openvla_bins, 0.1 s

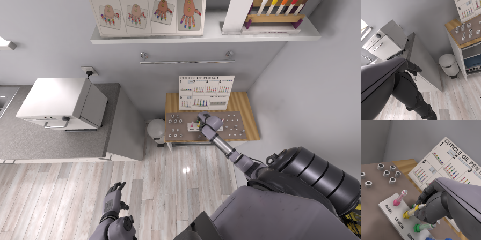R 151 14 911, -1 41 91, -32 -86 39, 10, tips 14 34 124, 21 59 126, 5 59 125, -12 42 56, -28 39 51. L -290 395 625, 0 40 92, 41 84 -36, 96, tips 15 12 123, 26 -105 124, 5 -106 125, -16 -106 122, -40 -102 103. Base. Camera 960, 0 -40 -92

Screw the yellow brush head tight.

128 128 128 128 147 170 0 128 128 128 128 128 128 128 128 128 128 128 128 128 128 128 128 128 128 128 128 128 255 128 128 128 128 128 128 128 128 128 128 128 128 128 128 128 128 128 128
